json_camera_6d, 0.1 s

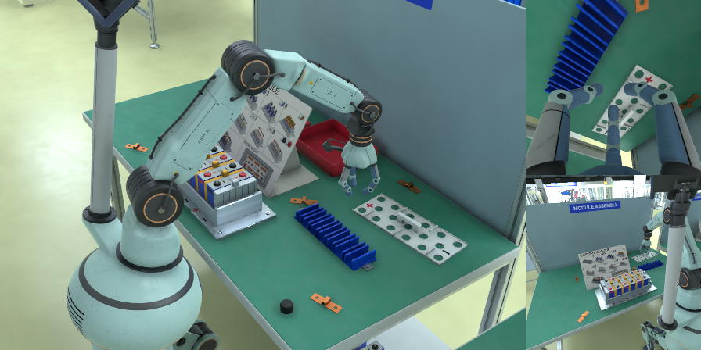R 257 36 1783, 1 83 56, 79 -35 51, 36, tips 0 -26 147, 23 13 147, -22 13 147. Base. Camera 1153, 0 -83 -56
{"arm": {"position": [0.257, 0.036, 1.783], "rotation": [-0.619, -0.434, 0.654, 0.785, -0.348, 0.513], "gripper": 0.036, "thumb": [0.000, -0.026, 0.147], "index": [0.023, 0.013, 0.147], "middle": [-0.022, 0.013, 0.147]}, "base": [0.000, 0.000, 0.000]}

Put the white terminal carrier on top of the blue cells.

{"arm": {"position": [0.308, 0.049, 1.788], "rotation": [-0.626, -0.426, 0.653, 0.780, -0.357, 0.514], "gripper": 0.036, "thumb": [0.000, -0.026, 0.147], "index": [0.023, 0.013, 0.147], "middle": [-0.022, 0.013, 0.147]}, "base": [0.000, 0.000, 0.000]}
